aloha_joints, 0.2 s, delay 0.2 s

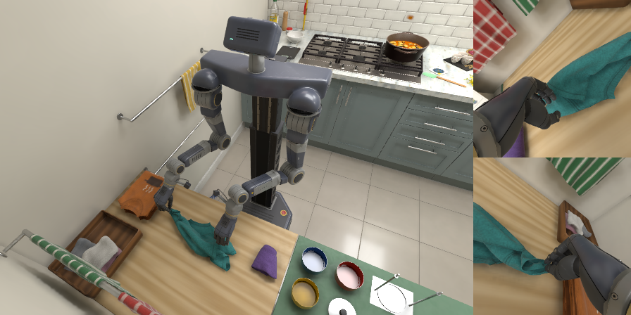R joints 3 -2 12 99 3 -55 -3, 467 -294 853, 9 -2 -100, 97 -21 9, 0, tips 15 39 125, 23 50 126, 4 48 125, -13 47 122, -28 49 109. L joints -4 9 -28 90 -11 -64 26, 470 23 848, 0 0 -100, -99 16 0, 25, tips 15 -29 124, 21 -69 125, 4 -68 125, -13 -70 122, -28 -72 109. Torso joints 672. Base. Camera 829 331 1899, -58 -33 -75, -44 90 -6
[-0.075, 0.162, -0.489, 1.568, -0.190, -1.116, 0.451, 0.26, 0.015, -0.029, 0.124, 0.021, -0.069, 0.125, 0.004, -0.068, 0.125, -0.013, -0.070, 0.122, -0.028, -0.072, 0.109, 0.051, -0.042, 0.215, 1.731, 0.053, -0.954, -0.060, 0.00, 0.015, 0.039, 0.125, 0.023, 0.050, 0.126, 0.004, 0.048, 0.125, -0.013, 0.047, 0.122, -0.028, 0.049, 0.109, 0.672, 0.000, 0.000, 0.000]

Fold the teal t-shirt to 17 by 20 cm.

[-0.123, 0.189, -0.497, 1.466, -0.286, -1.098, 0.658, 0.30, 0.015, -0.025, 0.124, 0.021, -0.069, 0.126, 0.004, -0.069, 0.125, -0.013, -0.070, 0.122, -0.028, -0.072, 0.109, 0.051, -0.042, 0.215, 1.731, 0.053, -0.954, -0.061, 0.00, 0.019, 0.069, 0.111, 0.019, 0.031, 0.117, 0.005, 0.040, 0.121, -0.013, 0.048, 0.122, -0.028, 0.050, 0.109, 0.672, 0.000, 0.000, 0.000]
